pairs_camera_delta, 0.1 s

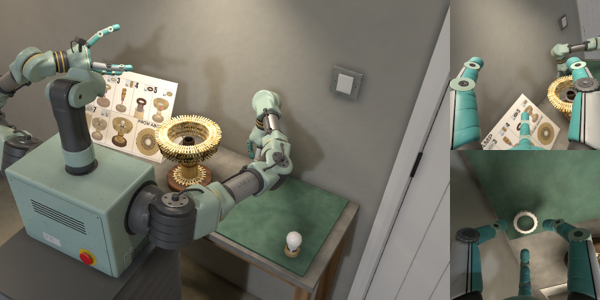R 126 38 1529, -3 79 61, -98 8 -15, 68, tips 0 -42 146, 36 21 147, -36 21 147. L -308 -275 1277, 90 -18 40, 43 56 -71, 142, tips 0 82 147, 71 -41 147, -71 -41 147. Base. Camera 1034, 3 -79 -61

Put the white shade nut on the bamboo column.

R: position x=-1 y=+17 z=+12 grip=+1 thumb thumb_x=+0 thumb_y=+0 thumb_z=+0 index index_x=+0 index_y=+0 index_z=+0 middle middle_x=+0 middle_y=+0 middle_z=+0 | L: position x=+0 y=+0 z=+0 | base forward=+0 left=+0 turn_left=+0.0
